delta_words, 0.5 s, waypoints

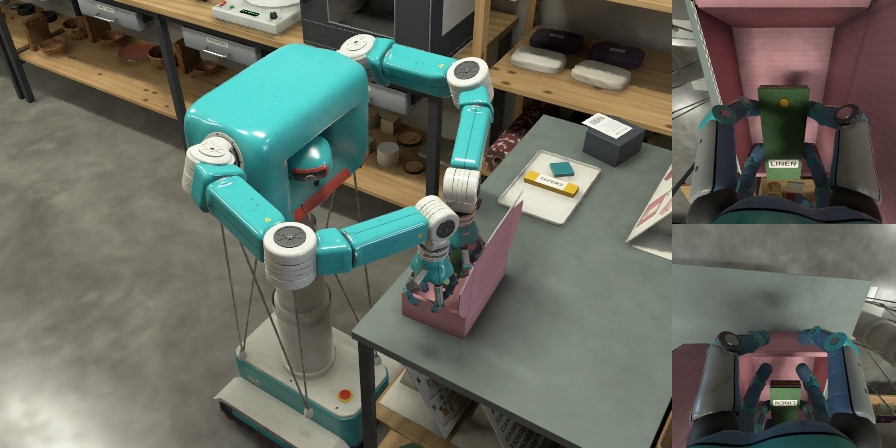R 134 1089 1034, -2 100 -1, -24 0 97, 44, tips 0 -29 123, 29 0 123, 0 29 123, -29 0 123. L 206 1102 1153, 1 100 0, 98 -1 22, 61, tips 0 37 123, 37 0 123, 0 -38 123, -36 0 123. Base. Camera 1206, -4 65 76, 100 6 0

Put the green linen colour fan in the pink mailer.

R right 0 open 1t500500500i500500500m500500500r499500500 L down 69 tipaway 0 close 15t500481494i473501491m502526492r526501491 B500500500
